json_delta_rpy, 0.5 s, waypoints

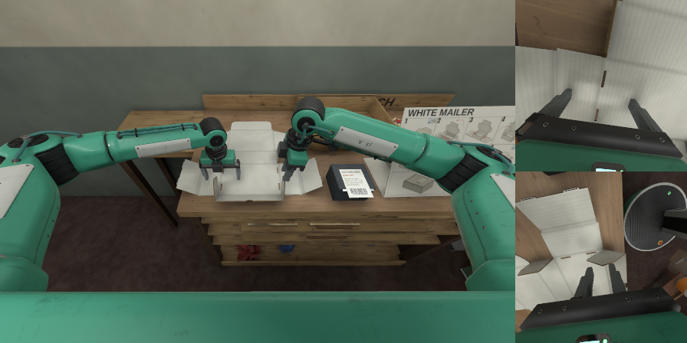R 515 -91 114, -3 14 -99, -100 -1 3, 29. L 580 131 15, 0 0 -100, 1 -100 0, 109. Base. Head 0 50. Camera 128 -1 590, 64 0 -77, 0 -100 0

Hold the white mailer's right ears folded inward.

{"right": {"position": {"x": 130.7, "y": 3.0, "z": -3.4}, "rotation": {"roll": 0.0, "pitch": 9.3, "yaw": 0.0}, "grip": 1.00}, "left": {"position": {"x": -0.9, "y": 1.1, "z": -12.9}, "rotation": {"roll": 0.2, "pitch": 0.5, "yaw": -0.7}, "grip": 1.00}, "base": {"forward": 0.0, "left": 0.1, "turn_left": 0.0}, "head": {"pan": -0.1, "tilt": 0.0}}
